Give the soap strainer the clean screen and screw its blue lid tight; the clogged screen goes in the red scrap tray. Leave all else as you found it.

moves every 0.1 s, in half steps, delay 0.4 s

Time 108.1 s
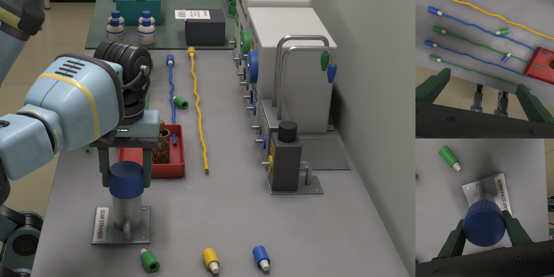C528 R470658502500600500400500500059e426614439 L465612632500600500517500402110e431581697

R498472500
R498444500500500500512
R493422507e519486507 Le500502500
R484412514500494500510
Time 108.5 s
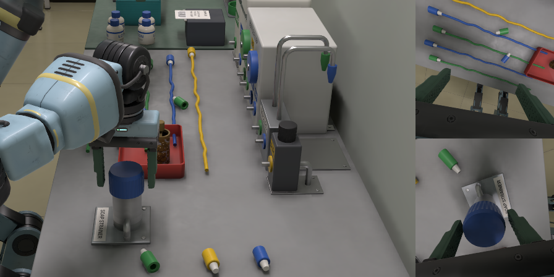C528 R470658502500600499400500502081e426614439 L465612632500600500517500402110e431581697

R467420530500482500500
R453438542500474500506
R456456540498474502500
R465468529500480502500
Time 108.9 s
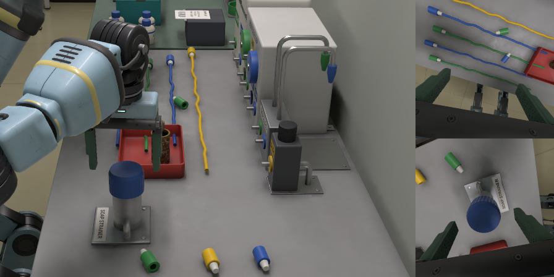C528 R469645502500600500400500502101e430611441 L465612632500600500517500402110e432581697

R481484517500488500500
R493496505500496500500
hold
hold
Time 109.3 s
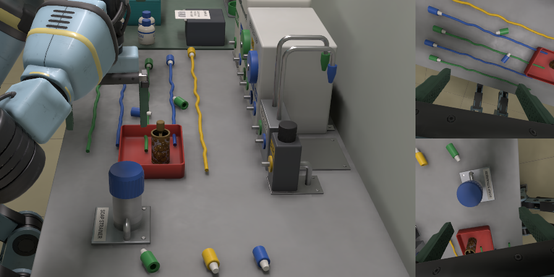C528 R460632510500600499401500485110e438609445 L465612632500600500517500402110e432581697

hold
hold
hold
hold
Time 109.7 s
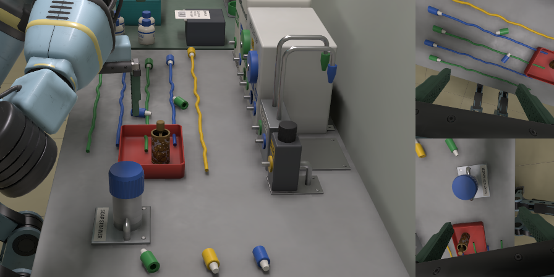C528 R458630512500600499402500482110e439608445 L465612632500600500517500402110e432581697

hold
hold
hold
hold
